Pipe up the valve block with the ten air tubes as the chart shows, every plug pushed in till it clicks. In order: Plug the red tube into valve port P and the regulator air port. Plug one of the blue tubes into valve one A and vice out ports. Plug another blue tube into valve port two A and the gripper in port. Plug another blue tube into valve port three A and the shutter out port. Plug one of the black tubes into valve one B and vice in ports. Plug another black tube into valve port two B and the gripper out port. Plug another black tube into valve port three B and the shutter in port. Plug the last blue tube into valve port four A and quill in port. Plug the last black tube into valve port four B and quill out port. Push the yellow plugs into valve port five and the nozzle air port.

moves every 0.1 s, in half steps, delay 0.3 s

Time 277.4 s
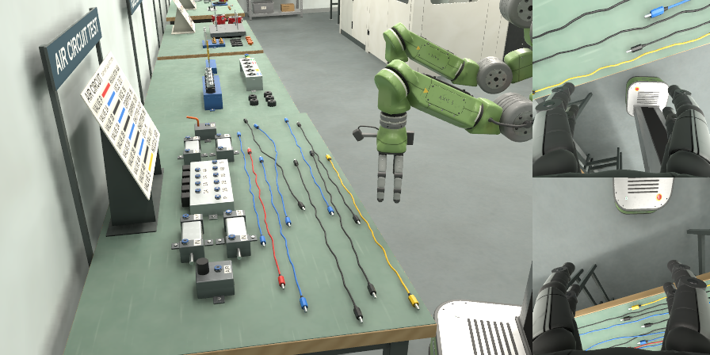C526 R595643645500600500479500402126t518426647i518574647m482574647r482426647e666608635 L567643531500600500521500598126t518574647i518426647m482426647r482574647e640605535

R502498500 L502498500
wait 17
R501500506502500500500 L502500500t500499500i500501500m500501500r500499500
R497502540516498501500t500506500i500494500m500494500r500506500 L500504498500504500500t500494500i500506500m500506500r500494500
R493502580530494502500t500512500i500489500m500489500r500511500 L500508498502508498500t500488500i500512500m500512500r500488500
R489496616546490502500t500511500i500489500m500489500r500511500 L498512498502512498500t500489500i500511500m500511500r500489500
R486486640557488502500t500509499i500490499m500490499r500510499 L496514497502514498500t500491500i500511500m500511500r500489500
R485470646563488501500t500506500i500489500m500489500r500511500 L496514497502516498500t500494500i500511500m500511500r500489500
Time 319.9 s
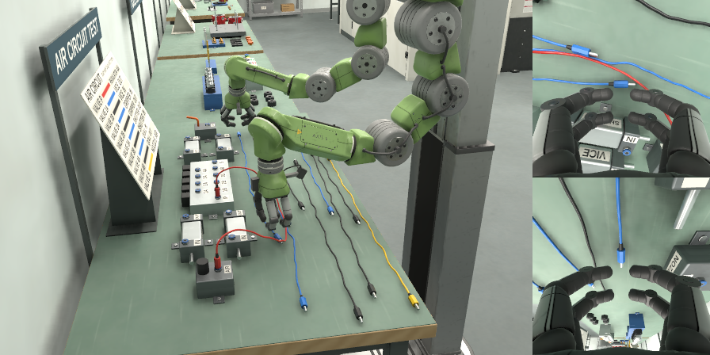C526 R466665709495593537401500487020t518482630i518518631m482517631r482482631e541616657 L496664523500600500535500406020t518518630i518482630m482482631r482518631e568621542

L501500496489458506500
L501500496489454506500
R500498498 L503500496489454506500
L505498497489454506500
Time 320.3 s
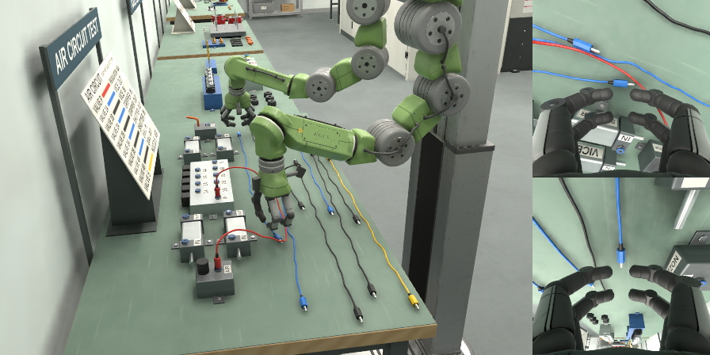C526 R466665709495593537401500487020t518482630i518518631m482517631r482482631e541616657 L496664523499600497547498412020t518518630i518482630m482482631r482518631e569621543

L505498497489454506500
L504500499489454504500
L504500499489454504500
L507500497487454506500
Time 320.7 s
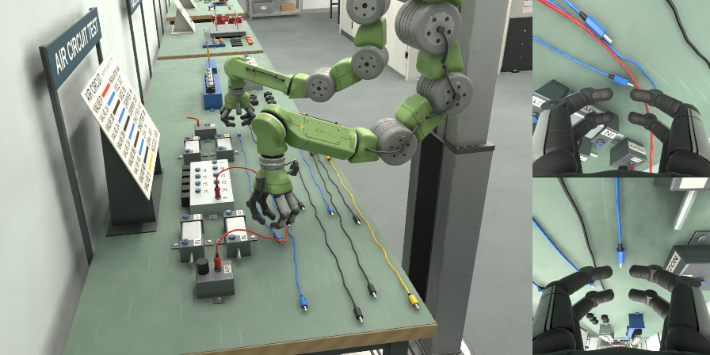C526 R466665709495593537401500487020t518482630i518518631m482517631r482482631e541616657 L496664522497599488571494430020t518518630i518482630m482482631r482518631e571621544

L506500499487454506500
L508502499489454506500
L508502499489454506500
L508502501489454506500
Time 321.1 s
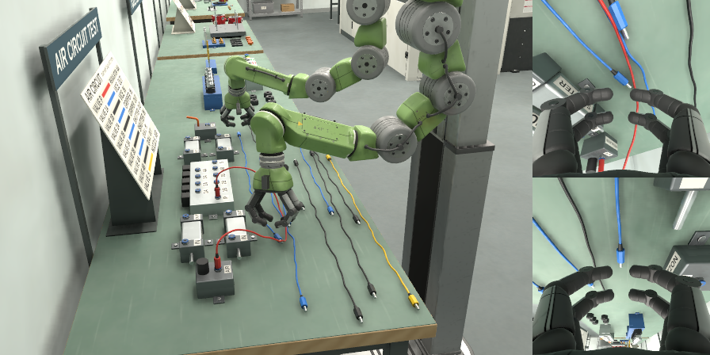C526 R466665709495593537401500487020t518482630i518518631m482517631r482482631e541616657 L496664521500597478593492464020t518518630i518482630m482482631r482518631e571620545

L506502501489454506500
L506500501489454506500
L506500501489456504500
R502498500500502500500 L506500503491466504500
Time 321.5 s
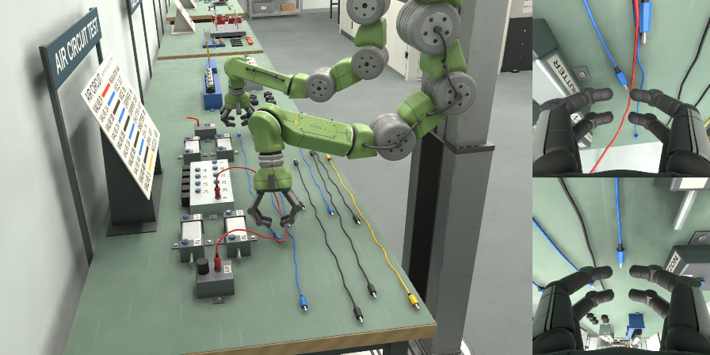C526 R466665709495593537401500487020t518482630i518518631m482517631r482482631e541616657 L498665521504596471600494495020t518518630i518482630m482482631r482518631e570618546

L506502501493476503500
R502498498 L504500501498486502500
hold
hold
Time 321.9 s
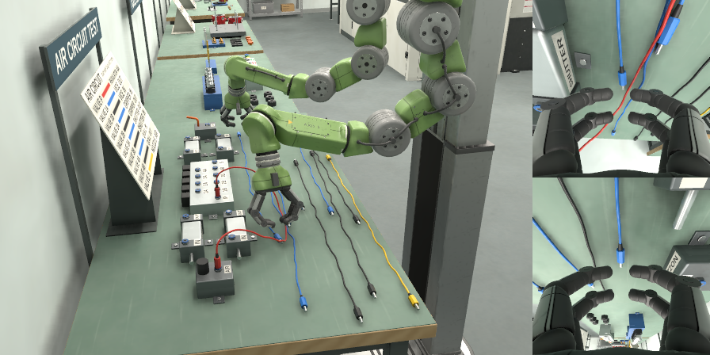C526 R466665709495593537401500488020t518482630i518518631m482517631r482482631e540616657 L499665521512593465595499530020t518518630i518482630m482482631r482518631e568616546

hold
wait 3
R502500498506500501500 L502500498494500499500
R502502498514500503500 L502502500487500495500
R502506498522500502500 L502506500477500492500
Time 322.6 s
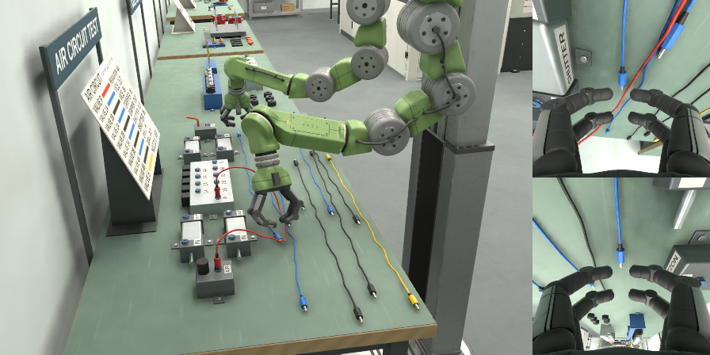C526 R466665709496593537401500488020t518482630i518518631m482517631r482482631e540616657 L499665522514593465593500536020t518518630i518482630m482482631r482518631e567616546

R501506496530500503500 L502508500472500489500
R503508496534500504500 L502510502470500488500
R503508496536500505500 L502510502469500490500
R503508494536500505500 L502508502467500490500
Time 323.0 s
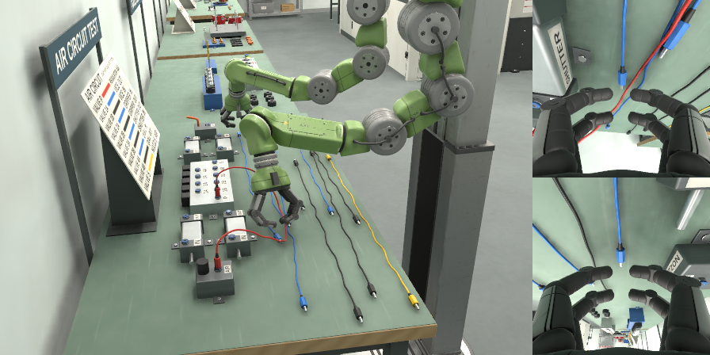C526 R466666709495589545401500488020t518482630i518518631m482517631r482482631e542618655 L499666521517588456593500536020t518518630i518482630m482482631r482518631e566616547

R503510494534500504500 L502508502468500488500
R503512496534498504500 L502512502470500488500
R503516496532498504500 L502516502471500491500
R503518496522500504500 L502518502481502494500
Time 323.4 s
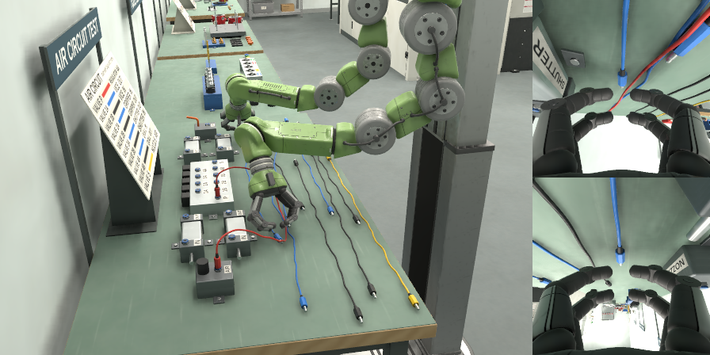C526 R466667709492574566401500488020t518482630i518518631m482517631r482482631e546622651 L499667521524574437593500536020t518518630i518482630m482482631r482518631e561616551

R503518496510500502500t500503500i500497500m500497500r500503500 L502520502t500496500i500502500m500503500r500497500
R500514498t500505500i500495500m500495500r500505500 L502516500498500500500t500494500i500505500m500505500r500495500
R502510498t500505500i500495500m500495500r500505500 L504512499500500500500t500494500m500505500r500495500
R502504498i500494500m500495500r500505500 Li500505500m500505500r500495500
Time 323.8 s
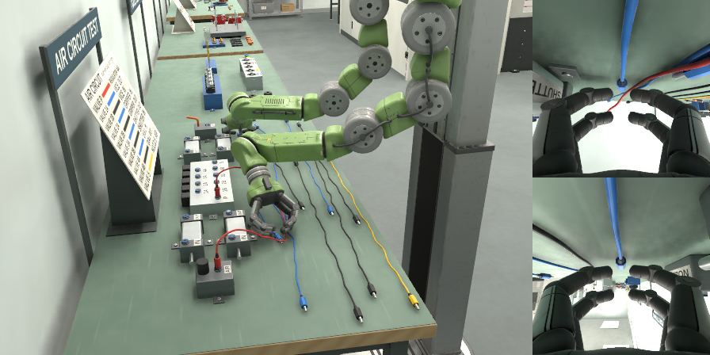C526 R466671709490558581401500488020t518482630i518518631m482517631r482482631e549625648 L499670522529558424593500536020t518518630i518482630m482482631r482518631e555617554

Rt500503500i500494500m500495500r500505500 Lt500501500i500505500m500505500r500495500
R502502498t500498500i500500499m500495500r500505500 Li500499500m500505500r500495500
Rm500495500r500505500 Lt500502500i500499500m500505500r500495500
Rm500495500r500505500 Lm500505500r500495500
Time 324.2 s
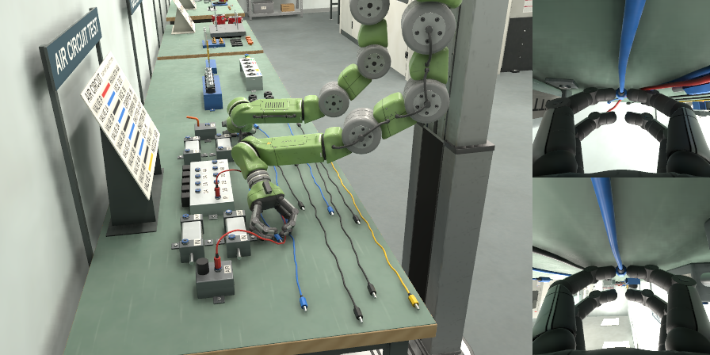C526 R466673709490557581401500488011t518487631i518514631m482512631r482487631e548626648 L500673522529557423593500536011t518513631i518486631m482487631r482513631e554617554

Rt500504498i500494497m500496497r500504497 Lm500505500r500495499
Rt500511495i500484491m500486490r500514490 Lm500505499r500494499
Rt500517489i500475483m500478481r500522481 Lm500506499r500494499
Rt500518488i500474481m500477480r500524480 Lt500499500m500504499r500496499
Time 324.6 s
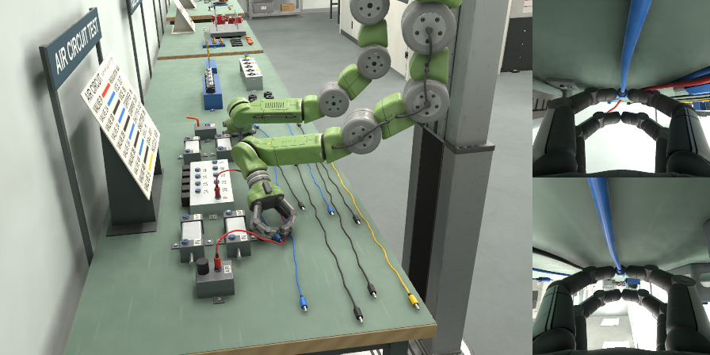C526 R466673709490557581401500488012t518486630i518513630m482507631r482492631e548626648 L499673522529557423594500535012t518515630i518487630m482492631r482507631e554617554

R502498498t500518488i500473480m500476481r500524481 Lt500492496i500511494m500512491r500488491
R502492498 L502494500t500485491i500521487m500522482r500478482
R500484498t500516489i500474482m500478484r500522484 L500486500t500480487i500526481m500528475r500472474
R500478498t500513492i500479486m500483488r500518488 L500482500m500527477r500473477
